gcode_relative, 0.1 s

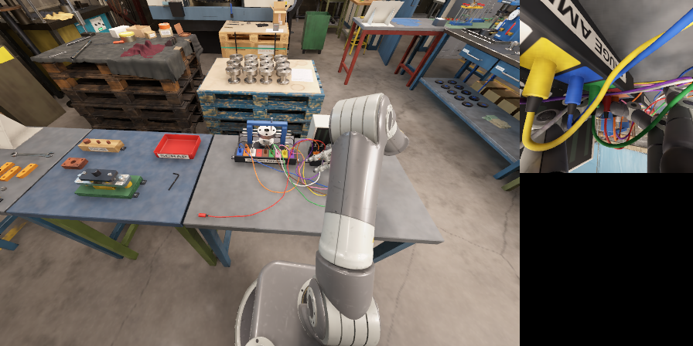R 681 -52 66, 37 67 -65, -87 49 0, 8, tips 0 -16 157, 30 103 173, 0 15 160, -30 101 174. Base. Camera 14 167 677, 63 9 -77, 14 -99 0

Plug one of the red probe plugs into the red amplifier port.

G91 G1 X-1.0 Y-0.1 Z-2.1 A0.0 B0.0 C0.0 S0.0
